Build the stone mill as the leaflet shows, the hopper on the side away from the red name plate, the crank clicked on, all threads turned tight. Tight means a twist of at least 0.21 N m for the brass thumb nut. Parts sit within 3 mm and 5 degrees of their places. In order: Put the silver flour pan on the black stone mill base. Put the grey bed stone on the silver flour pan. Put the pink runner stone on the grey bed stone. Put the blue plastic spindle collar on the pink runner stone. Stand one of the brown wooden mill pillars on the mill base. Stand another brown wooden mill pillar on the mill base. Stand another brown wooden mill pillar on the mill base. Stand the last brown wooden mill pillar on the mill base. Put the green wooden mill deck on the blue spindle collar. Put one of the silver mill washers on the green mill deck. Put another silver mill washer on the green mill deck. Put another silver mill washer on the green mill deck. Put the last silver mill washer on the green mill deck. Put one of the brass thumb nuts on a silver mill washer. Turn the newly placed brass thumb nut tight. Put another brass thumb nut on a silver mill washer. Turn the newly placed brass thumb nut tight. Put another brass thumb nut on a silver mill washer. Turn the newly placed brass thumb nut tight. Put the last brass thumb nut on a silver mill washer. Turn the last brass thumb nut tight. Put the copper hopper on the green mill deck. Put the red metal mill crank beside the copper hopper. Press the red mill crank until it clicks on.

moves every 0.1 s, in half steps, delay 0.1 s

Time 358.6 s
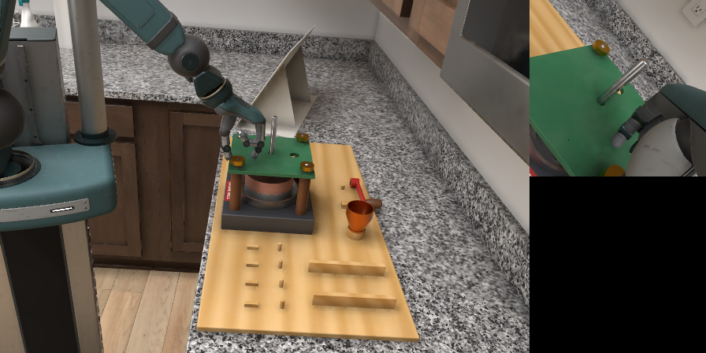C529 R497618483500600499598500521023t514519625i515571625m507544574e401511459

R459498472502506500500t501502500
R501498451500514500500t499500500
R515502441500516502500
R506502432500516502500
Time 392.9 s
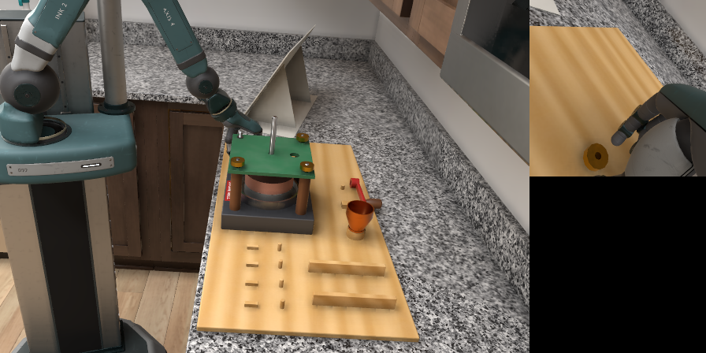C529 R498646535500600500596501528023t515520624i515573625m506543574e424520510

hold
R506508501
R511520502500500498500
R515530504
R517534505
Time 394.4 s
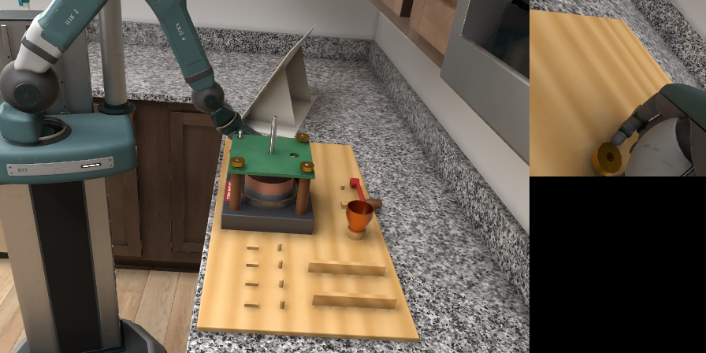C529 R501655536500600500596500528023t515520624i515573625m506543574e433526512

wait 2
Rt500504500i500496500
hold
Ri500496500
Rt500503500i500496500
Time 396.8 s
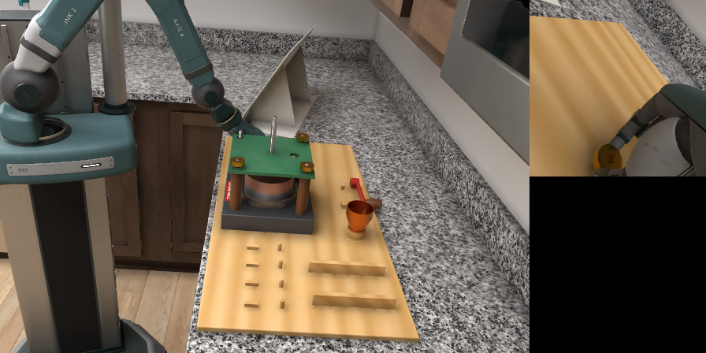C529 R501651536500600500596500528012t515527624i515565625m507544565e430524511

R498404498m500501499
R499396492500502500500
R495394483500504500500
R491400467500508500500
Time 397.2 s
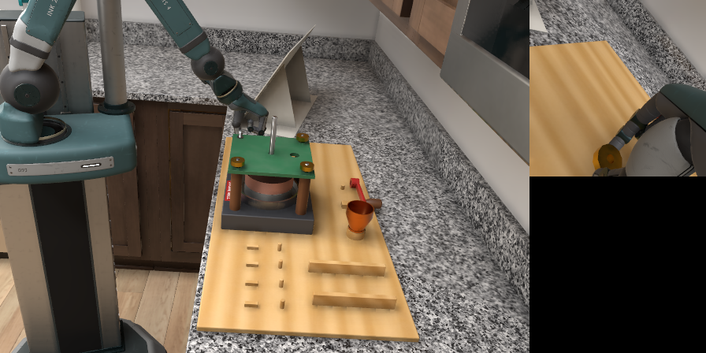C529 R501633535501600500596499528012t515527624i515565625m507544563e416516507

R486408452500512500500
R484420438500514502500
R482436428498516502500
R483460430498516502500
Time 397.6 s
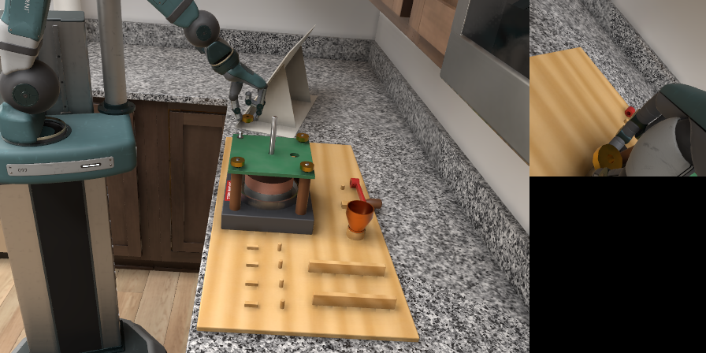C529 R498613526501600501598499520012t515527624i515565625m507545563e399511501

R484486440500514500500
R491506455500510500500
R496516474
R500516490
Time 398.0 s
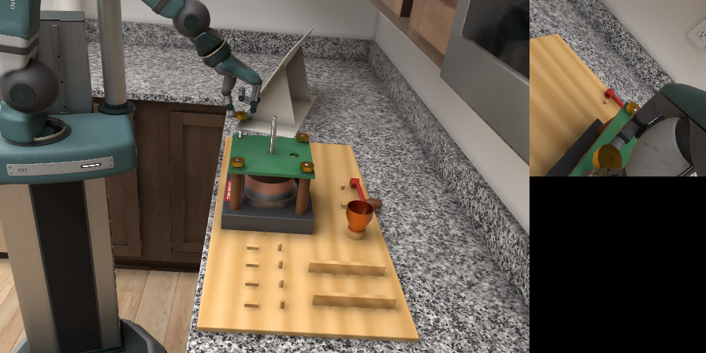C529 R495609514500600501599500510012t515527624i515565625m507545563e392510499

hold
R500502498500500500500
hold
hold
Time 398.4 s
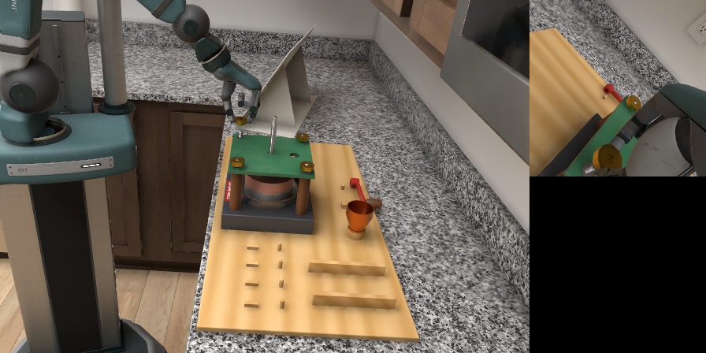C529 R495611513500600500600500510012t515527624i515565625m507545563e393510499

R500508500
R500516500
R502518500
R502516498
R500514498
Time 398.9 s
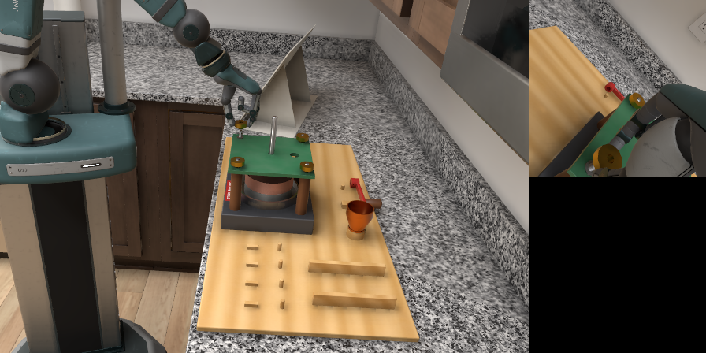C529 R495613513500600500600500510012t515527624i515565625m507545563e395510499

R498510500
R498506500
R500502500
hold
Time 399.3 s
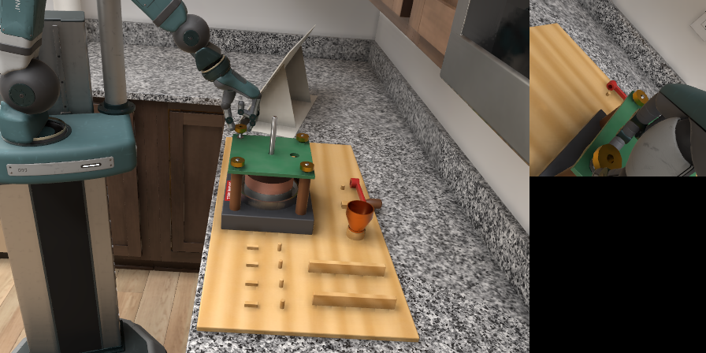C529 R495616513500600500600500510012t515527624i515565625m507545563e396510499

hold
R500502500
R500506500
R500510500
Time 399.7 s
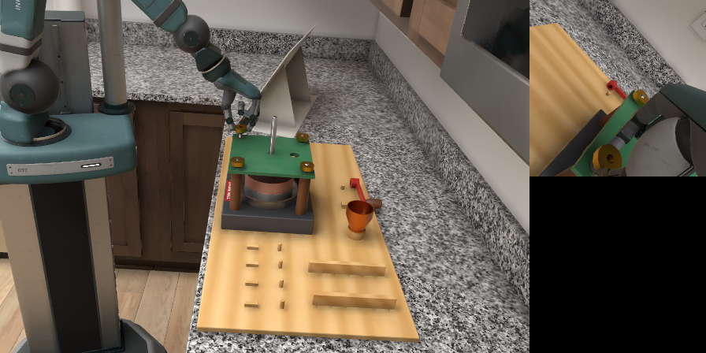C529 R495616513500600500600500510012t515527624i515565625m507545563e396510499

R500508500
R498504498
Rt499511497
hold
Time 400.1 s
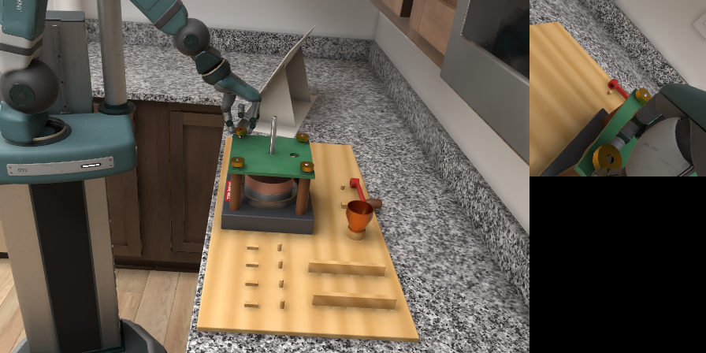C529 R495617513500600500600500510012t516527624i515565625m507545563e397510499

hold
Rt500506499i501494499
Rt501500500i500499500
Rt500498500i500502500
R500502500t500496500i500504500
Rt500496500i500504500
hold
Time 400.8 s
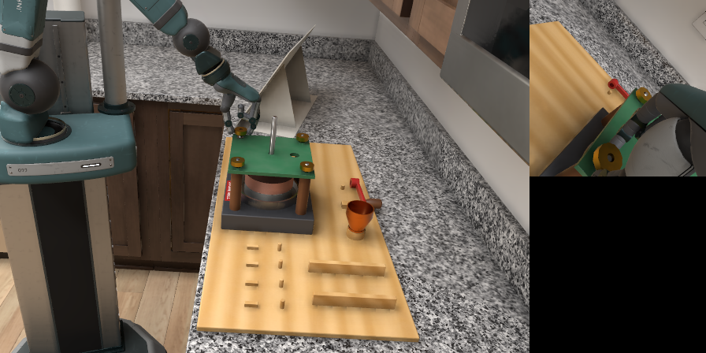C529 R495618513500600500600500510017t516525624i515568626m507545563e397510499

Ri500502500m500499505
Rm500499506
Rm499500507
Rt499500500m499500506
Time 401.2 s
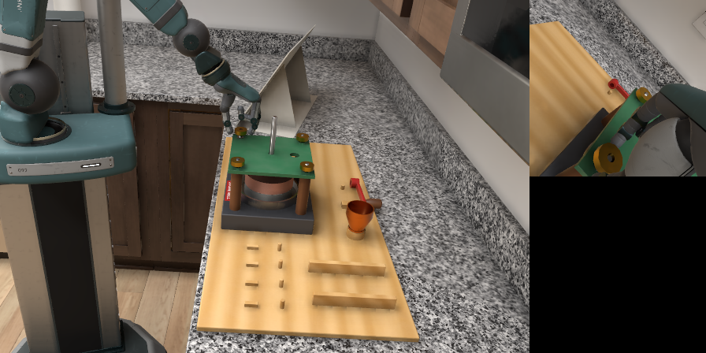C529 R495618513500600500600500510020t516523624i515571626m507544568e398510499

R494498499m500500502
R486498500m500500502
R479498485500504500500m500500502
R479498459500510500500
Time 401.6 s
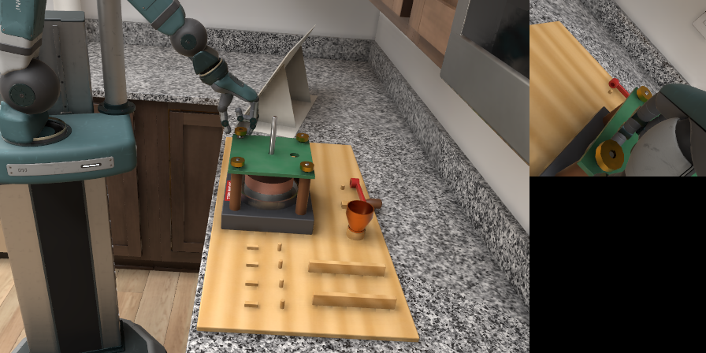C529 R494618513500600500600500510020t515523624i515572626m506544571e396510499

R503500455500512500500m500500502
R547500476500506500500i500495499
R555502512500498500500
R518502540498490500500i500499500m500500501
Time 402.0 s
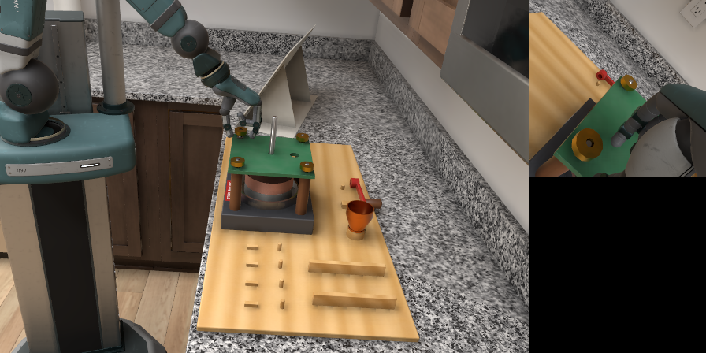C529 R495617507500600501600500504020t515522624i515572626m506543573e398510499

R489498556500484500500
R494498566500484500500t504500500
R492500554500488500500t507503500
R458502527500492500500t506506500
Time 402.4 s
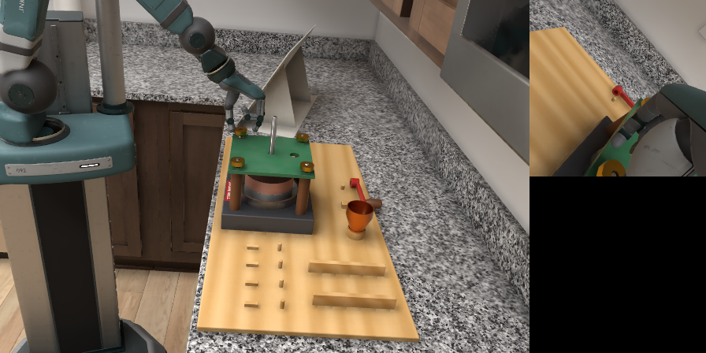C529 R498617518500600500599500514024t513518625i515571626m506543574e401511500

R444498491502500500500t503503500
R475496459502510500500t500501500
R507502442500516500500
R506504434500518502500
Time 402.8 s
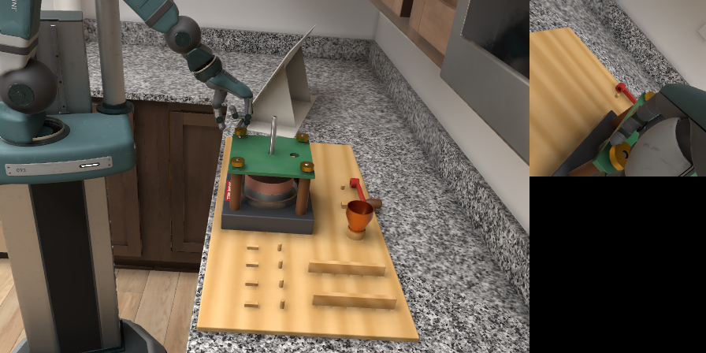C529 R491617516500600500599500512021t516523624i517574626m506543574e394510499

R509502440500514500500
R542498469i499494499
R556500509498498500500i500498499
R522504539500490502500
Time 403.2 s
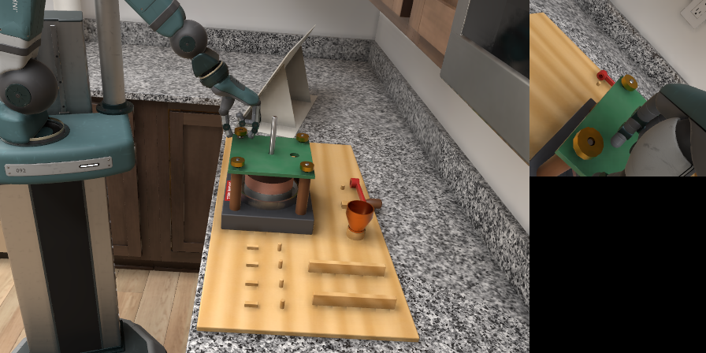C529 R497617507500600500600500504019t516523624i515571625m506543574e397510499

R490500554500486500500i500501500
R494496564500484498500
R491500556500488500500t507503500
R458502527500494500500t506506499
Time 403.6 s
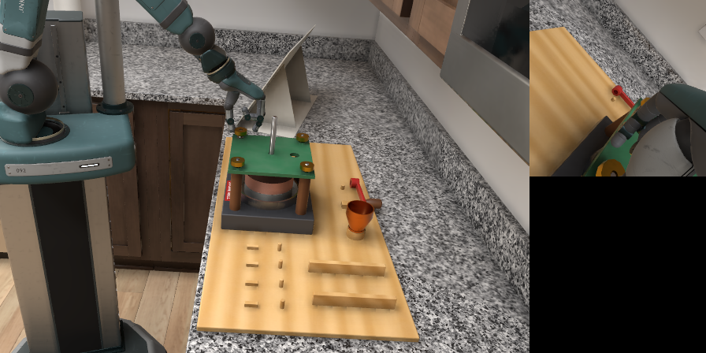C529 R498617518500600500599500515024t513518625i515571625m506543574e401511500

R444500489502502500500t502503500
R475496459502510498500t499501500
R507500444500516500500
R506504434500518502500t499499500i499499500
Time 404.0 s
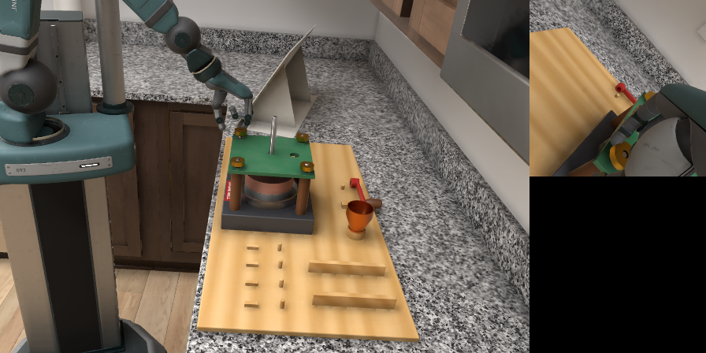C529 R491617516501600500599499512021t516523624i516574626m506543574e394510500

R509502440500514502500i499495499
R542498469i500494499
R556500509498498500500i500498500
R522504539498490500500
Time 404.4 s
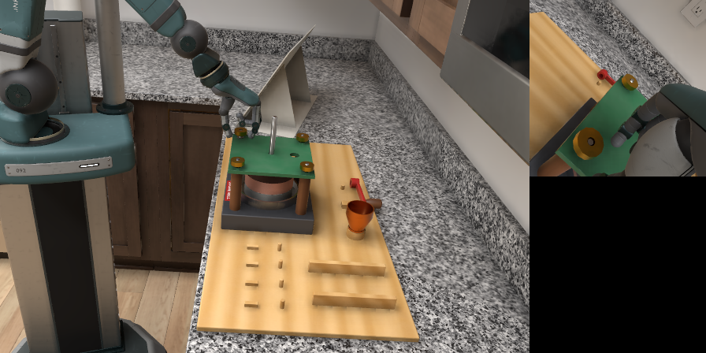C529 R497617507500600500600500504020t515522624i515571625m506543574e398511499

R490498554500486498500
R494496564500484498500t504502500
R491500556500486500500t506504500
R456504527t505506500
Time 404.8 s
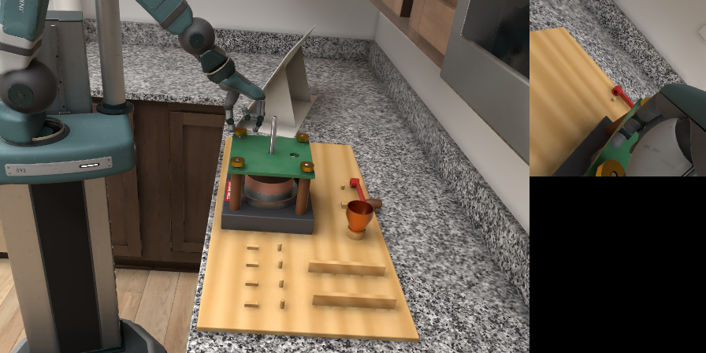C529 R498618518500600500599500515024t513518625i515571625m506543574e401511500

R444500489502502500500t502503500
R477496459502510498500t500501500
R509500444500516500500
R506504434500518502500t499499500
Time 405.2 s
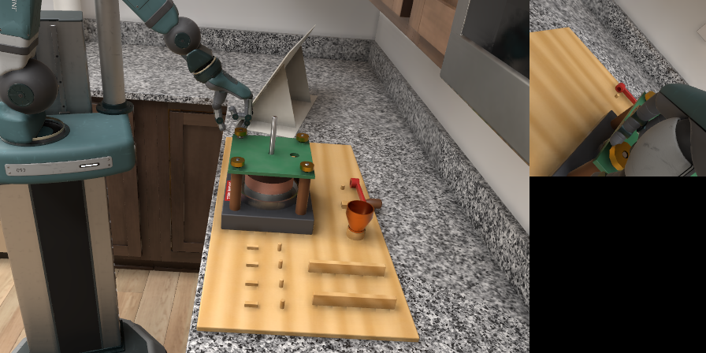C529 R491617516501600500599499512021t516523624i517574626m506543574e395510500

R507502440500514502500
R542498469i499495499
R556500509498498500500
R522504539498490500500
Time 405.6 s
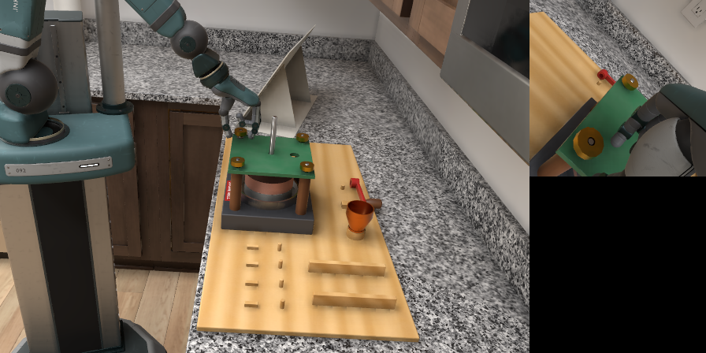C529 R497618507500600500600500504020t516522624i515571625m506543574e398511499

R484498541500490498500i501500500
R479496524500494498500t504502500
R498500511500498500500t505503500
R505502503t503503500
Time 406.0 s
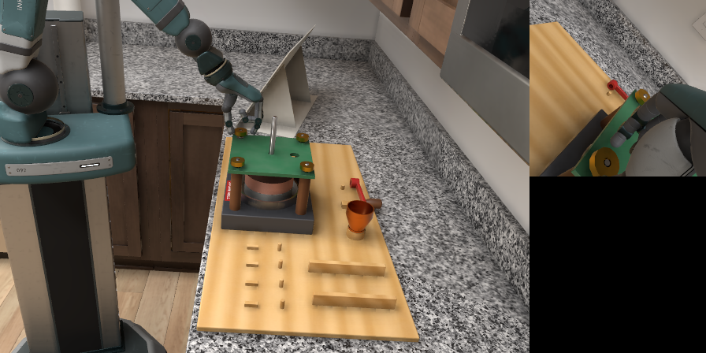C529 R496618513500600500599500510022t514521624i516571625m506543574e399511500

Rt503504500i499500500
R504500514500498500500
R515500540500490500500t502505499
R497500545500488500500
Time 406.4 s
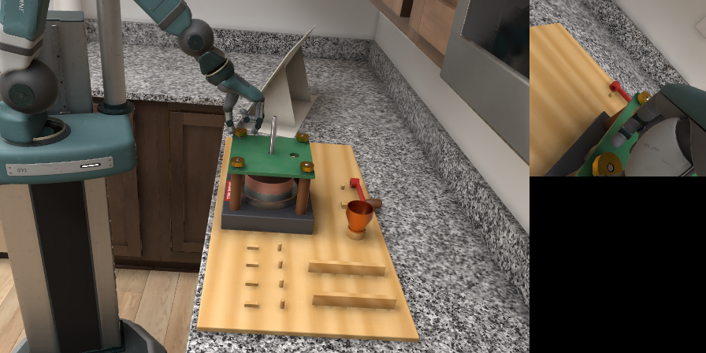C529 R497618515500600500599500512023t515519625i515571625m506543574e400511500

R453500524t501507499
R442500489502502500500t499502500
R479498459500510500500t498499500
R509502444500516500500t498497500
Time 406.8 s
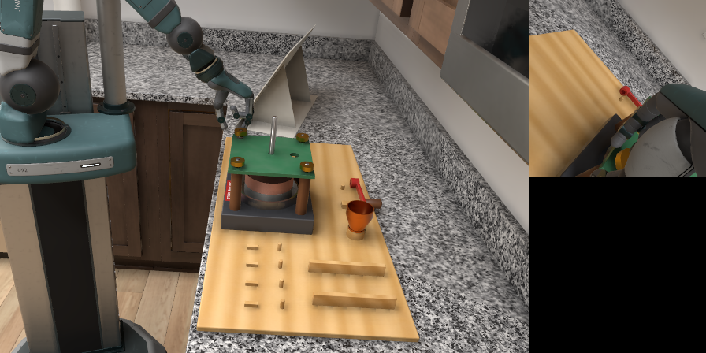C529 R490618517500600500599500514018t517525624i515571625m506543574e395510500

R504504435500518500500i499499500
R507500440500514500500
R542498471i500494499
R556500509498498500500i500498500
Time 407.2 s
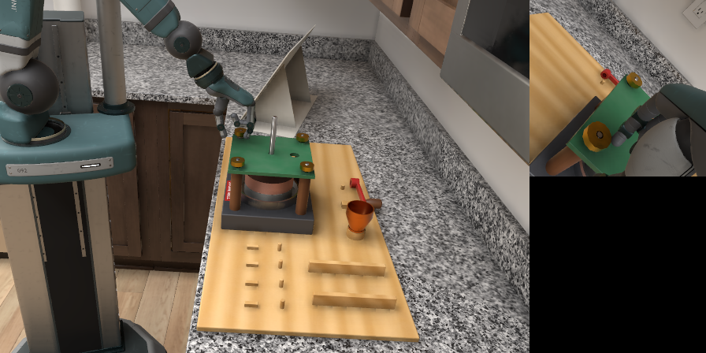C529 R493618507501600501600499504021t515522624i515572626m506543574e395510499

R524504537498490502500
R490498554500486500500
R492498566500484498500
R491500556500488498500t507504501
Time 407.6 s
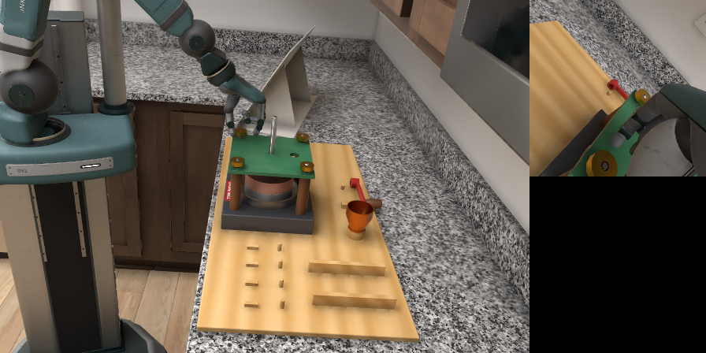C529 R497618515500600500599500512024t510518624i515571626m506543574e400511500

R458502527500494500500t506506500
R444500489500502500500t502503500
R475496459500510500500t500501500
R509500444500516500500t499500500
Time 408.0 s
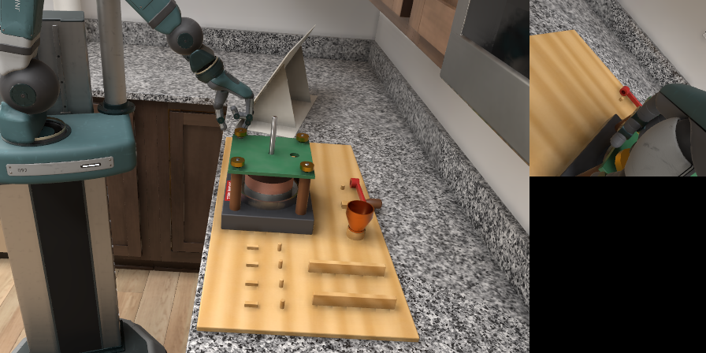C529 R490618517501600500599499515020t517523624i515571626m506543574e395510500

R506504434500518502500
R507502440500514502500
R542498469i499494499
R556500509498498500500i500498499
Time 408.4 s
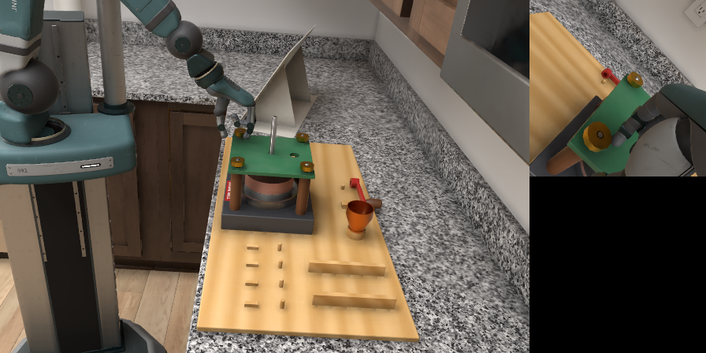C529 R493618507500600501600500504020t516523624i515572626m506543574e395510499

R524504539500490500500
R490500554500486498500i500501500
R492498564500484498500
R491500556500488500500t507504500
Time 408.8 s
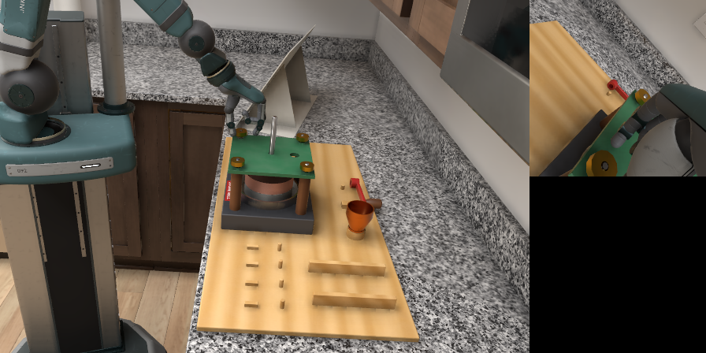C529 R498618513500600500599500510023t509519624i515571625m506543574e400511500

R458502527500494500500t506506499
R444500489502502500500t502503499
R475496459500510500500t499500500
R509500444500516500500
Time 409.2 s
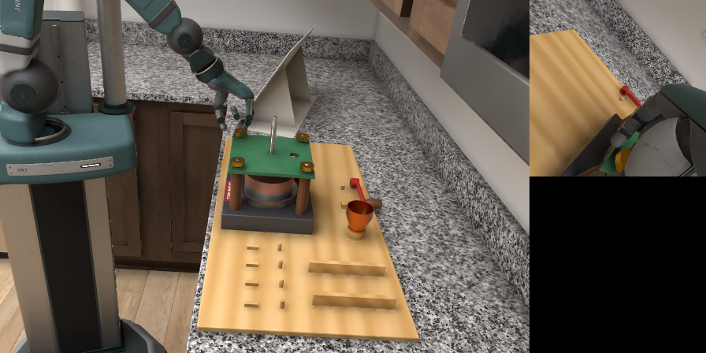C529 R490618517500600500599500514019t517523624i515571625m506543574e395510500

R506504434500518502500
R507502440500514500500i499495499
R542498471
R556500509498498500500i500498500
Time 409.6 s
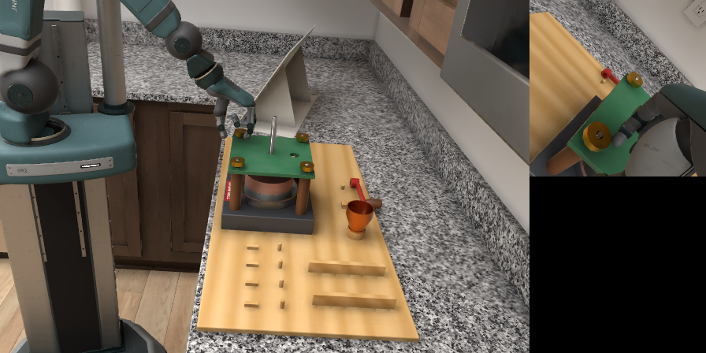C529 R493618507501600501600499504020t515522624i515572625m506543574e395510499

R522502539498490502500
R490498554500486500500
R492496564500484498500t505501500
R491500556500488498500t507504500
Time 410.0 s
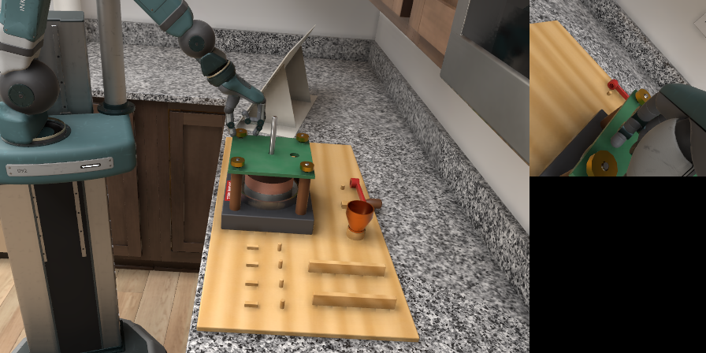C529 R497618515500600500599500512024t510518624i515571625m506543574e400511500

R458502527500494500500t506506500
R444500489500502500500t502503500
R477496459500510500500t499501500
R518500459500512500500t498499500
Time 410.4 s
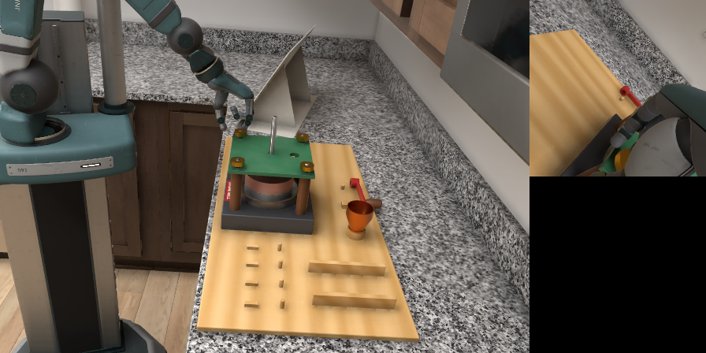C529 R490618517500600500599499515019t517523624i515571625m506543574e395510500

R530504475i499499500
R516500487
hold
R502500500
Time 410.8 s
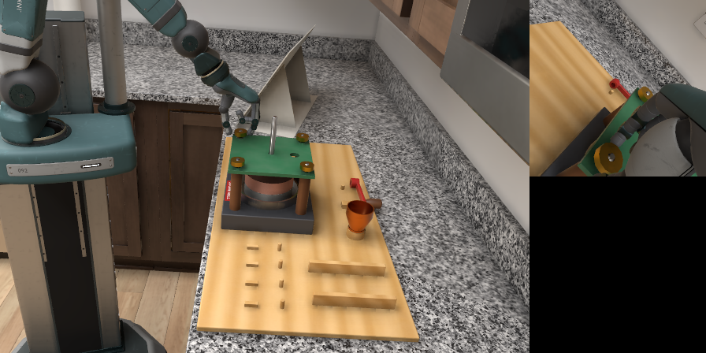C529 R494618513500600500599500510020t515522624i515572626m506543574e397510500

hold
hold
hold
R492498499
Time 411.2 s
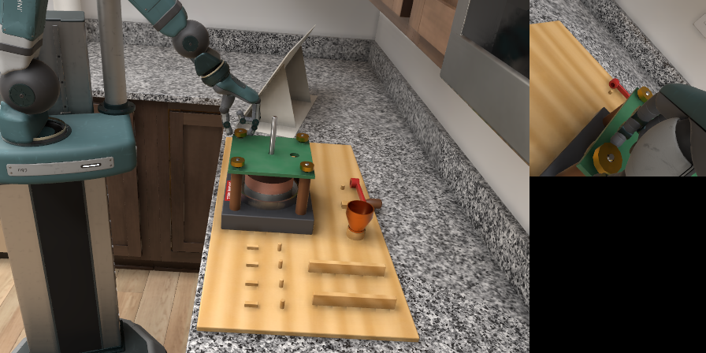C529 R495618513500600500599500510020t515522624i515571626m506543574e398511500

R485498494500502500500
R479498471500508500500
R484500452500512500500
R523500464
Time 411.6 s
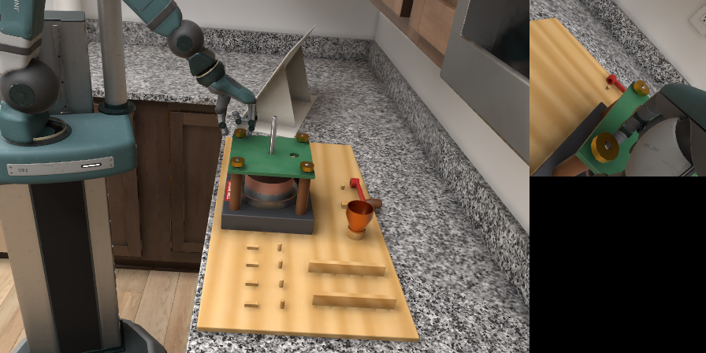C529 R492618510500600500600500507022t515522624i515575626m506543574e395510499

R560500493i500497499
R543502526500494502500i500499500
R500502549500488500500
R487498561500484498500
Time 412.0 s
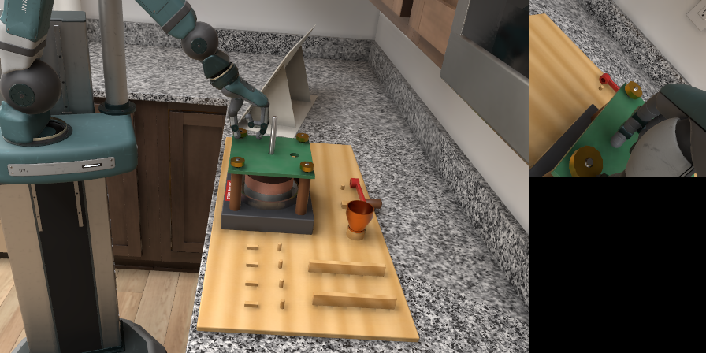C529 R499618510499600500600501507021t511522624i515571625m506543574e401511499

R496498565500484500500t507502500
R477500544500490500500t507505500
R443502509t505506500
R455498471502506500500t501502500
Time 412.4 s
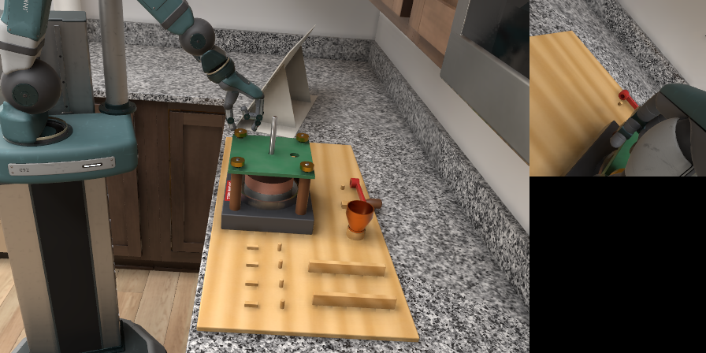C529 R495619520500600500599500516020t516522624i515571626m506543574e400511501

R498498450500514500500t499500500
R515502441500516502500
R504504435500516502500
R519498454500510500500
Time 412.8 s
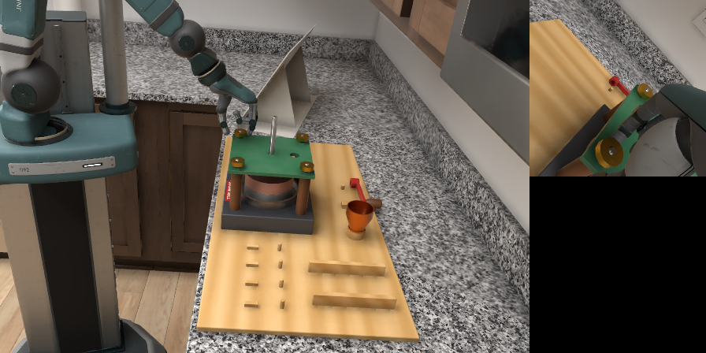C529 R493618511500600500600500508021t516523625i516575626m506543574e395510499

R551498490i499497499
R543502526500494500500i500499500
R503502546500488500500
R487498557500484498500
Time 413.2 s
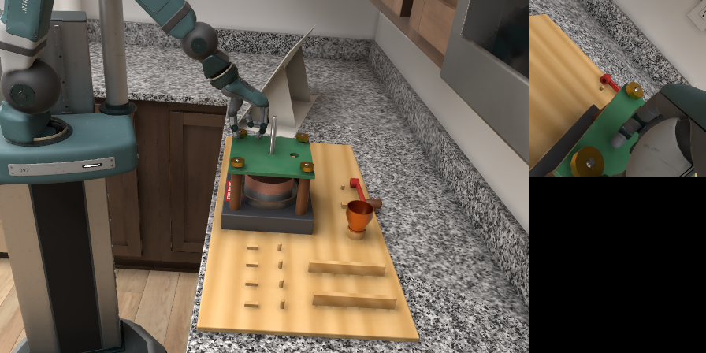C529 R499618510499600500600500507022t510521624i515571626m506543574e401511499

R496498563500486500500t507503500
R478502542500490500500
R447502509t504504500
R457496472502506500500t500501500
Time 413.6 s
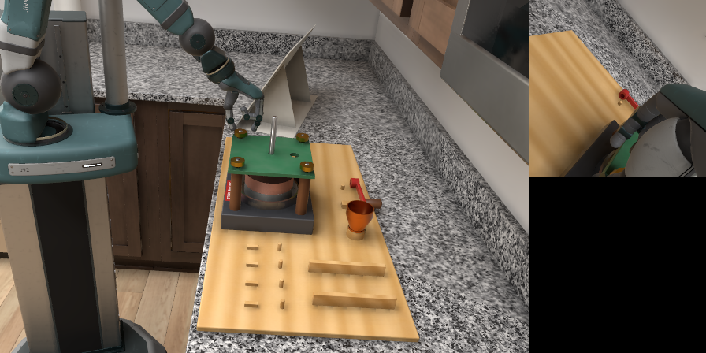C529 R495619520500600500599500516020t516522624i515571626m506543574e400511501

R496496452502514500500t499500500
R513502441500516502500
R504504435500516502500
R519500452500510500500i498495499
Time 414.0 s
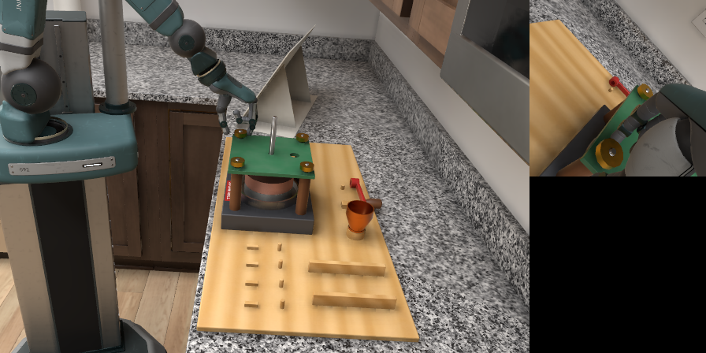C529 R493618511500600500600500507021t516523624i516575626m506543574e395510499

R551498490
R543502526498494500500i500499500
R503502546498488500500
R487498557500484498500
